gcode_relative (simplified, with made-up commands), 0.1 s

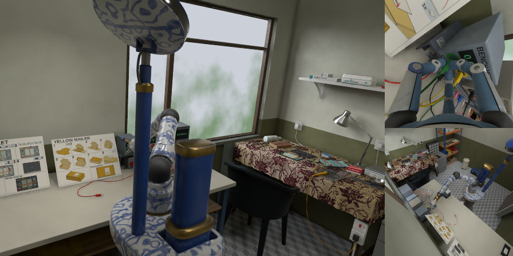R 759 -212 147, 78 0 -62, 31 -87 39, 11, tips 0 -16 146, 8 5 142, -13 7 146. Base. Camera -874 604 818, 75 -61 -26, -61 -79 9

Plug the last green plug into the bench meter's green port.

G91 G1 X-1.1 Y0.4 Z-0.7 A0.2 B-1.7 C-0.1 S6.0
M100 (thumb) 0.0 5.5 -1.5
M100 (index) -5.8 -3.3 -2.5
M100 (middle) 5.7 -4.5 -2.1
